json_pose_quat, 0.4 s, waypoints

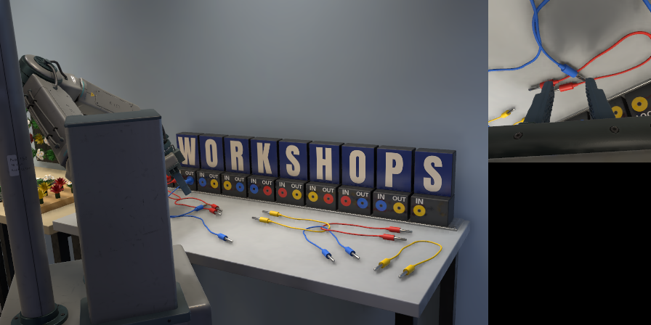R 538 -203 953, 0 -44 -90, 100 -1 0, 38. Base. Camera -926 23 1371, 94 -26 -23, -28 -96 -5
{"arm": {"position": [0.538, -0.203, 0.953], "rotation": [0.161, 0.691, 0.686, -0.160], "gripper": 0.038}, "base": [0.000, 0.000, 0.000]}

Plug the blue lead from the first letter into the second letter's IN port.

{"arm": {"position": [0.534, -0.228, 0.928], "rotation": [0.194, 0.540, 0.809, -0.125]}, "base": [0.000, 0.000, -0.001]}
